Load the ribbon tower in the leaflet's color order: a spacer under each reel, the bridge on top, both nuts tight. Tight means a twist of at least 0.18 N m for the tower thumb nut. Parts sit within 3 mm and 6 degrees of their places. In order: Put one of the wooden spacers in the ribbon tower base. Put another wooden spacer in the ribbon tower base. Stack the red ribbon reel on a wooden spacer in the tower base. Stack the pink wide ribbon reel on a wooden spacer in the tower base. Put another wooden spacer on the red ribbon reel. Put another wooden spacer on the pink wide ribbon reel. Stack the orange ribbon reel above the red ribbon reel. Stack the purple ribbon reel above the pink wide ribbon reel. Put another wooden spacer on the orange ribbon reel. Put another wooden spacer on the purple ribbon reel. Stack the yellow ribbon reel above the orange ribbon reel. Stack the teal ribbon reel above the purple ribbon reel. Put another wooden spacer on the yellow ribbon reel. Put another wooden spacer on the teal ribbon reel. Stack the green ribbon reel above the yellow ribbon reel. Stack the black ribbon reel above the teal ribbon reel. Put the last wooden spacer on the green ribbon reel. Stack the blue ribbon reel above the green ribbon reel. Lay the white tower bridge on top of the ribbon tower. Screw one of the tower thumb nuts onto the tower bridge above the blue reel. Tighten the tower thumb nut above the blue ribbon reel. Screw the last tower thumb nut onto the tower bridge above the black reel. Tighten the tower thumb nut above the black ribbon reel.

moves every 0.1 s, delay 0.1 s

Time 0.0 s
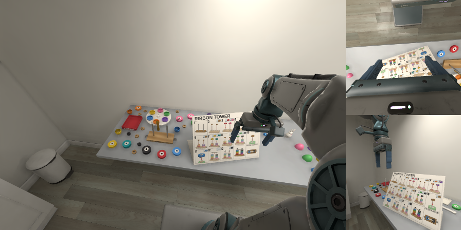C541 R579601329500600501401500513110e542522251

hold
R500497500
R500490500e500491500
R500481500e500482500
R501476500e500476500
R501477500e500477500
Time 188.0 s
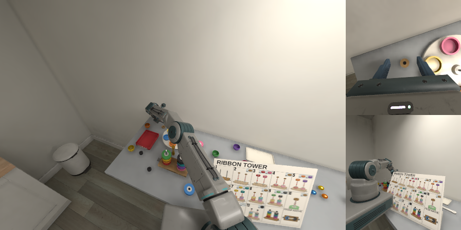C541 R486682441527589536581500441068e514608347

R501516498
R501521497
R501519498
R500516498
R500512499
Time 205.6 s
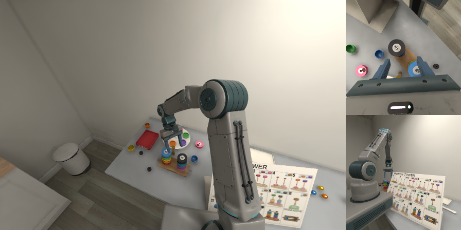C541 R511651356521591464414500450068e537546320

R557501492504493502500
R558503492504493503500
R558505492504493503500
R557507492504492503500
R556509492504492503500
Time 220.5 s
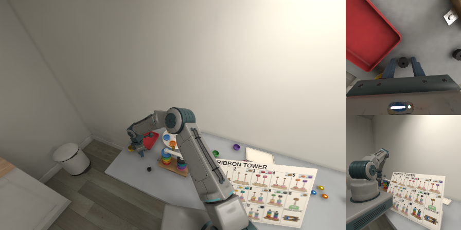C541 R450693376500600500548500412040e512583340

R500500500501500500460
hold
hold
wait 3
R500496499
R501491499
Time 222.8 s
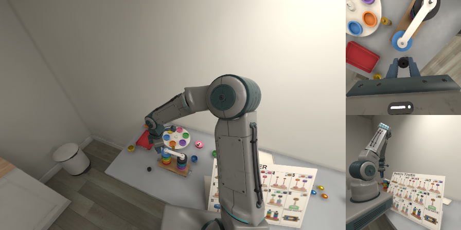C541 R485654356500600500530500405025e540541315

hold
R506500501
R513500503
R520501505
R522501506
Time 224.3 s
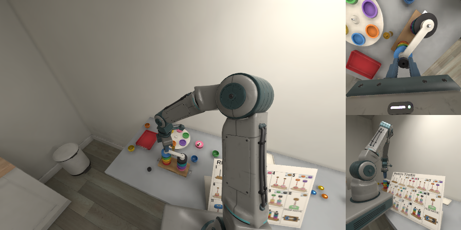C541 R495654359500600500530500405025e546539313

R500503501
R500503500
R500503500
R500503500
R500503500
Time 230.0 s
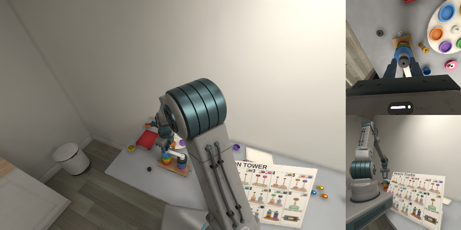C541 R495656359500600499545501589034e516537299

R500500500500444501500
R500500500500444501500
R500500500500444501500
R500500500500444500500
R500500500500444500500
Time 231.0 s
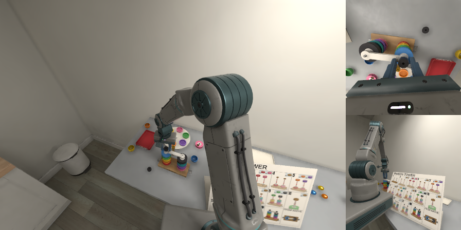C541 R495656359500600500400500507034e530536306

R501500501500444500500
R500500500500444500500
R500500500499444500500
R500500500499444500500
R500500500500444501500
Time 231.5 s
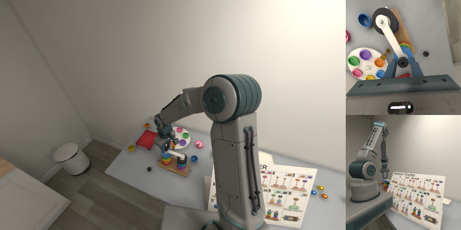C541 R495656359501600500439501421034e536538310

R500499500500444501500e519505509
R500500500500444501500
R500500501500445500500
R500500500500445500500
R500500499499444500500
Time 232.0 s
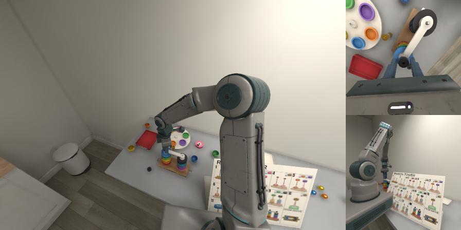C541 R495656359500600501531501405034e545540314

R501500500499444501500
R500500500500444501500
R500500500500444501500
R499500499500444500500
R500500500500444500500
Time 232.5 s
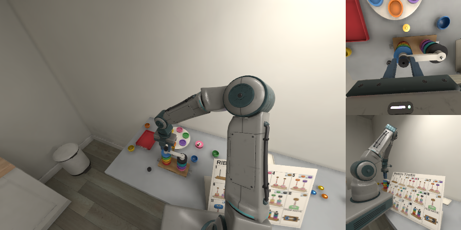C541 R495656359500600500593500464034e554545320

R500500500500444501500
R501500500500450501500
R501500500500460500500
R500500500500474500500e510511508
R499500500500488500500
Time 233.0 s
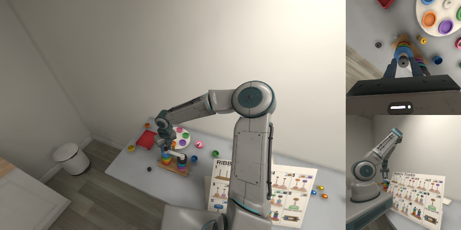C541 R495656359499600500585500553034e563551325

R500500500
hold
hold
R500500500500500500466
hold
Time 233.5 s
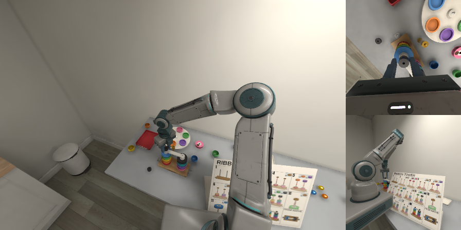C541 R495656359499600500575500566034e564553327

hold
hold
R500500500500506500500
R500500500500517500500
R500500500500531500500
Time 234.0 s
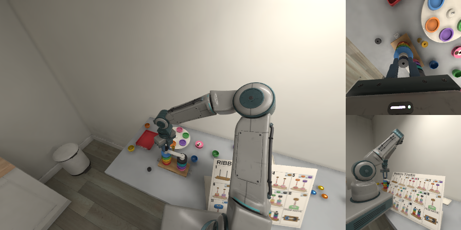C541 R495656359500600500576500564024e564553326

R500500500500544500500
R500500499500552500500
R500500499500556499500
R500500499500556499500
R500500499500556499500
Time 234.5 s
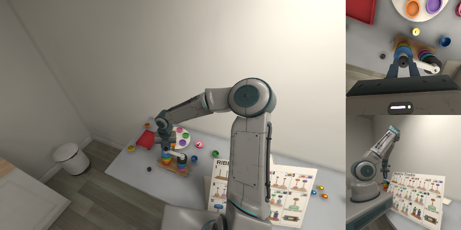C541 R495656359499600500600501495024e557546321

R499500499500556499500
R499500499500556499500
R499500499500556499500
R499500499500556499500
R499500500500556499500
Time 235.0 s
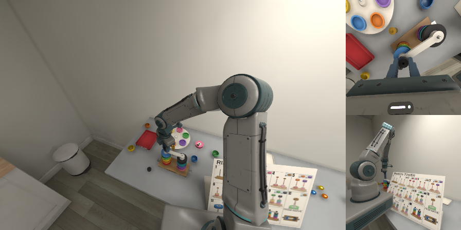C541 R495656359500600501551501414024e547541315

R499500500500556499500
R499500500500556499500
R499500500500556499500
R499500500500556500500
R499500500500556500500
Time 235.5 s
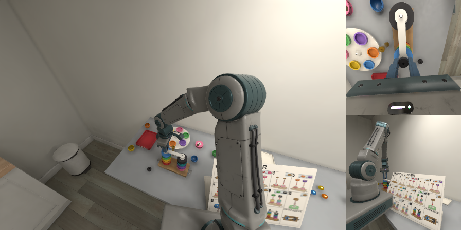C541 R495656359500600501457501410024e538538310

R499500500500556499500
R499500500500556499500
R499500500500556499500
R500500500500556499500
R500500500500556499500
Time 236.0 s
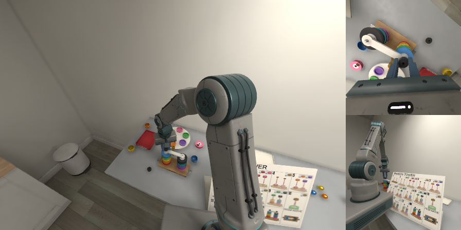C541 R495656359500600500401500485024e531536306

R500500500500556499500
R500500500500556499500
R500500500500556499500
R500500500500557499500e489500495
R500500500500557499500
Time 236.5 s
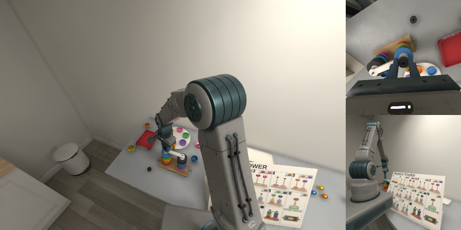C541 R495656359499600500433500574024e524536303

R500500500500556499500
R500500500500556499500
R500500500499556499500
R500500500499556499500
R500500500499550499500
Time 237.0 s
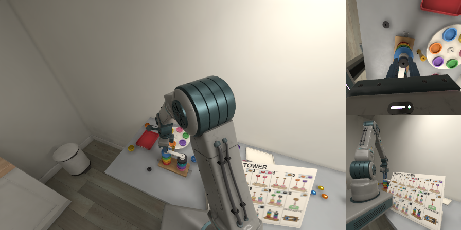C541 R495656359499600500515500599024e518536300

R500500499499540499500
R500500499499526499500
hold
hold
hold
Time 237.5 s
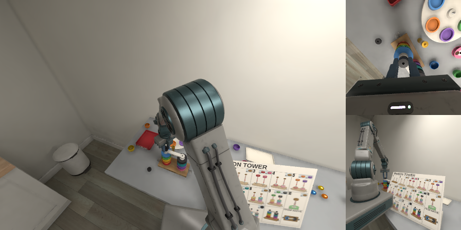C541 R495656359499600501575500566024e514537297

R500500499499500500515
R500500499499500500510
R501500500
hold
R501500500500494500500
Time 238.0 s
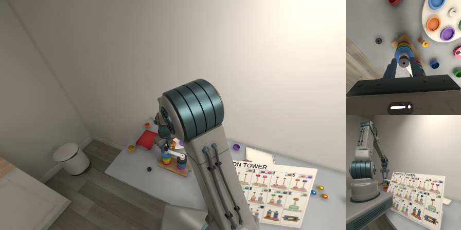C541 R495656359499600500575501566034e514537298

R500500500500484500500
R500500500500470500500
R500499500500456500500
R501499500500447500500
R500499500500444501500
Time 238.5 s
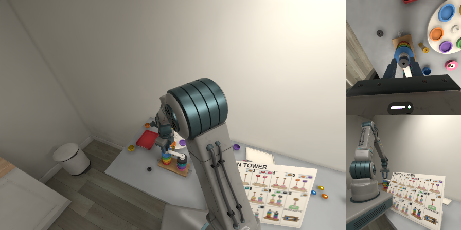C541 R495656359500600500553501585034e516537299

R500500500500444501500
R500500500500444501500
R500500500500444500500
R500500500499444500500
R500500500499444501500
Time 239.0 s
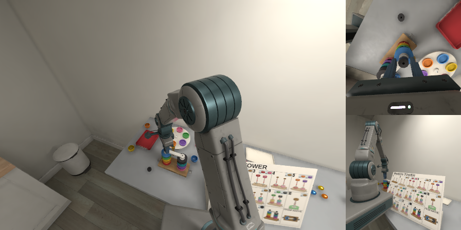C541 R495656359500600500460500592034e523536302

R501500500499444501500
R501500500500444501500
R500500500500444500500
R499500500500444500500
R500500500500444501500
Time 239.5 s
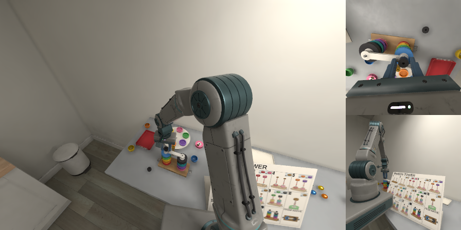C541 R495656359500600500400500508034e529536306

R500500500499444501500e518503509
R501500500499444500500
R500500500500444500500
R500500500500444501500
R500499500500444501500
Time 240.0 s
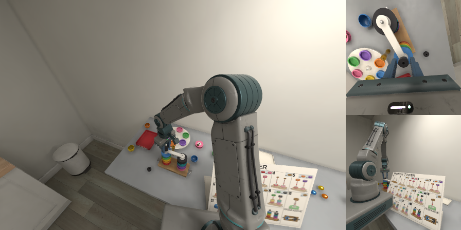C541 R495656359501600500438501421034e537538310

R500500500500444500500
R500500500500444500500
R500500500500444500500
R501499500499444501500
R500500500499444501500
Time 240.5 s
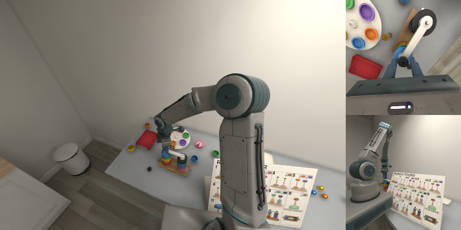C541 R495656359500600501522501402034e545540314

R500500500500444501500
R499500500500444501500e520511513
R500500500500444500500
R500500500500444500500
R500500500500444500500
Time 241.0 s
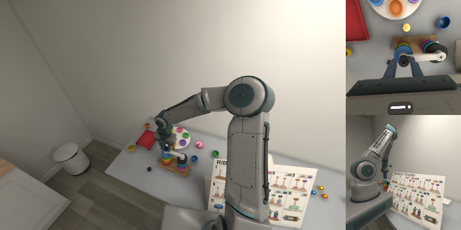C541 R495656359500600500596500473034e554545320

R500500500500444501500
R500500500500450501500
R501500500500461500500
R500500500500475500500
R500500500500488500500
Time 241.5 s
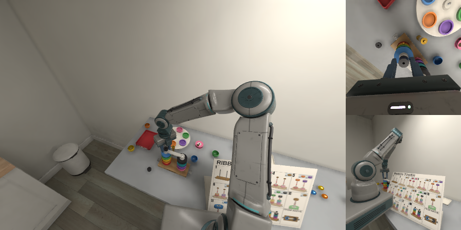C541 R495656359500600500582500558034e563552325

hold
hold
R500500500500501500466
hold
hold
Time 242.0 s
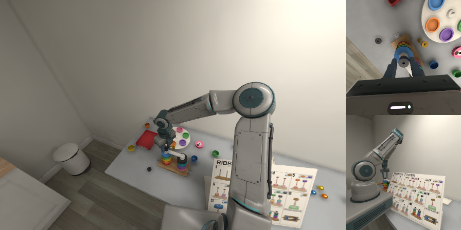C541 R495656359500600500575500566033e564552326

hold
R500500500500502500500
R500500500500511500500
R500500500500522500500
R500500499500537500500
R500500499500549500500e486488491
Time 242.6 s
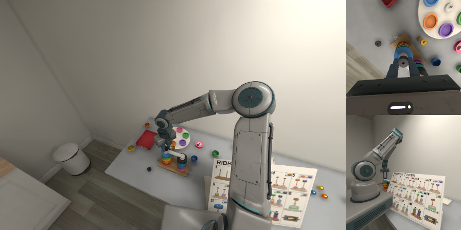C541 R495656359500600500584500554024e562551325

R500500499500555500500
R500500499500556500500
R500500499500556499500
R500500499500556499500
R499500499500556499500
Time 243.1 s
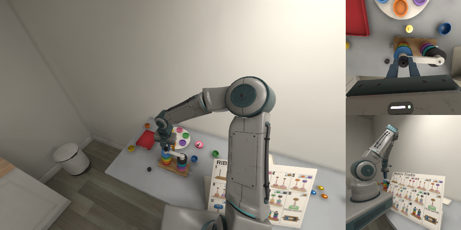C541 R495656359499600501594501466024e554545320

R499500499500556499500
R499500499500556499500
R499501500500556499500
R499501500500556499500
R499501500500556499500
